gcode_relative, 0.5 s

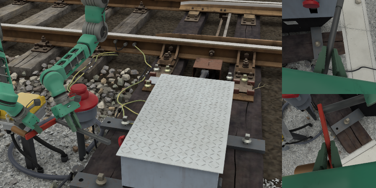R 126 -164 444, -6 51 -86, 98 17 3, 12. L 243 -48 449, 51 9 -85, 17 -99 0, 17. Base. Camera 1357 -738 1305, -64 61 -47, 69 72 -1

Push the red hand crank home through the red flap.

T1 G91 G1 X-22.6 Y-18.3 Z-97.2 A0.1 B-0.6 C13.4 S0.3
T2 G91 G1 X-53.4 Y5.1 Z-95.6 A0.2 B-0.5 C13.0 S0.2
